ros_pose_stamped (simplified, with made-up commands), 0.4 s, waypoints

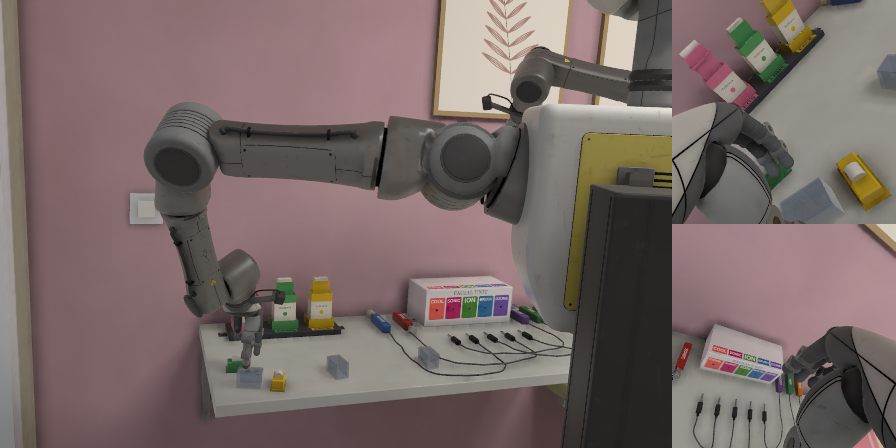R 611 93 456, 0 0 -100, 100 0 0, 104, tips 9 -10 133, 25 112 135, 7 113 135, -11 113 131. L 394 619 68, 0 0 -100, -99 -12 0, 51, tips 13 -17 134, 25 -84 135, 7 -84 135, -11 -44 71. Camera -765 304 563, 98 12 -17, 13 -99 5
right_pose: {position: {x: 0.6107, y: 0.0929, z: 0.4555}, orientation: {x: 0.707, y: 0.707, z: -0.002, w: 0.000}}
right_gripper: {position: 0.1037}
right_thumb: {thumb_x: 0.0088, thumb_y: -0.0099, thumb_z: 0.1331}
right_index: {index_x: 0.0249, index_y: 0.1122, index_z: 0.1349}
right_middle: {middle_x: 0.0065, middle_y: 0.1127, middle_z: 0.1353}
right_ring: {ring_x: -0.0114, ring_y: 0.1131, ring_z: 0.1314}
left_pose: {position: {x: 0.3938, y: 0.6190, z: 0.0679}, orientation: {x: 0.750, y: -0.662, z: -0.002, w: 0.001}}
left_gripper: {position: 0.0505}
left_thumb: {thumb_x: 0.0132, thumb_y: -0.0174, thumb_z: 0.1337}
left_index: {index_x: 0.0254, index_y: -0.0838, index_z: 0.1352}
left_middle: {middle_x: 0.0072, middle_y: -0.0844, middle_z: 0.1353}
left_ring: {ring_x: -0.0106, ring_y: -0.0439, ring_z: 0.0711}

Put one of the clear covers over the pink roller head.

left_pose: {position: {x: 0.3931, y: 0.6210, z: 0.0680}, orientation: {x: 0.750, y: -0.662, z: -0.002, w: 0.001}}
left_gripper: {position: 0.0502}
left_thumb: {thumb_x: 0.0133, thumb_y: -0.0173, thumb_z: 0.1337}
left_index: {index_x: 0.0254, index_y: -0.0840, index_z: 0.1352}
left_middle: {middle_x: 0.0072, middle_y: -0.0846, middle_z: 0.1354}
left_ring: {ring_x: -0.0106, ring_y: -0.0439, ring_z: 0.0709}
